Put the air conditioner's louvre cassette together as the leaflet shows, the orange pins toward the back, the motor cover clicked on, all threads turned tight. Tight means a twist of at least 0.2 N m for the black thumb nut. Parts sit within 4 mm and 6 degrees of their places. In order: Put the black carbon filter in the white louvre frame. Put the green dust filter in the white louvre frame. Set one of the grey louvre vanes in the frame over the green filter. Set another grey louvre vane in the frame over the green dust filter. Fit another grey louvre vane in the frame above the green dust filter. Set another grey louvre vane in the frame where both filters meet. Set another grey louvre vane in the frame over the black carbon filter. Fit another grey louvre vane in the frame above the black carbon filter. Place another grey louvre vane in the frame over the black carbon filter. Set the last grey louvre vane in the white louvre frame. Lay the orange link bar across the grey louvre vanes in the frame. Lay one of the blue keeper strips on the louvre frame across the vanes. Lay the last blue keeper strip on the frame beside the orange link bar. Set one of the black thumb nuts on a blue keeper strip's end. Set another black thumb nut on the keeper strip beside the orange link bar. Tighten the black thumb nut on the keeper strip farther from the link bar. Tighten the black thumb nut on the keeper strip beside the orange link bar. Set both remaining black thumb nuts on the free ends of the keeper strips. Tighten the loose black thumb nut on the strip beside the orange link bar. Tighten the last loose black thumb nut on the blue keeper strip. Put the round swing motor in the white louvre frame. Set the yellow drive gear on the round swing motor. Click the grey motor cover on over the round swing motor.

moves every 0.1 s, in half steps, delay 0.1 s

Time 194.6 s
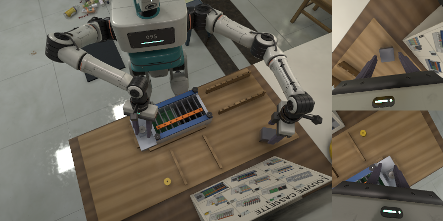C564 R463724334494595469403502524044e402639386 L600732338500600500479500402080e588676412

R560506388484450497500e534546472
R560512388482450497500e538554473
R560518388480454499500
R556528394480458499500
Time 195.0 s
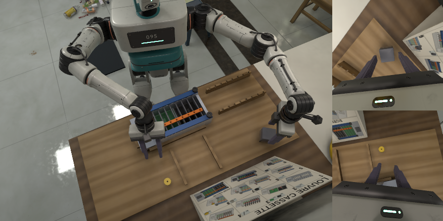C564 R475725310508592461401504488048e410650379 L600732338500600500479500402080e589676412

R551540405482466501500
R537546430486476501500
R518548467492488499500
R505536490494496498500
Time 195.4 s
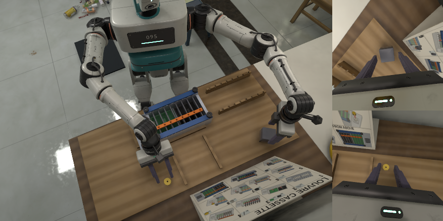C564 R485733290518587454407500463048e422666375 L600732338500600500479500402080e588676412

R500518498
hold
R502500500
hold
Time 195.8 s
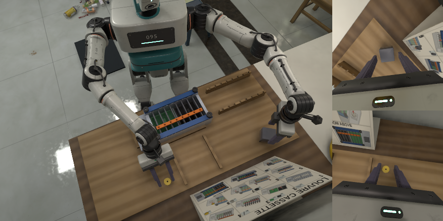C564 R486738289520586453408500461048e421668375 L600732338500600500479500402080e588676412

hold
R504502500500498502500
R508508503
R506518502
